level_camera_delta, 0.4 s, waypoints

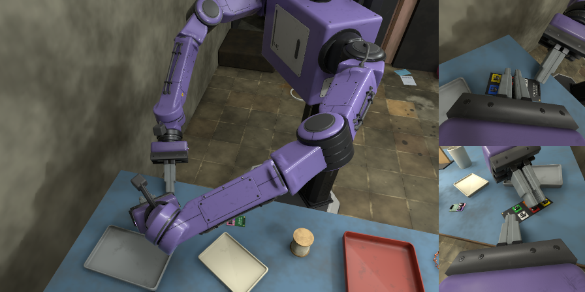R -123 655 522, 6 48 -87, -100 0 -7, 0. L -173 646 475, -40 57 72, 87 0 49, 9. Camera 675, 0 69 72, 100 -1 0

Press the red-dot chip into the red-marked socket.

R499504500500501500500 L497499501499500499491
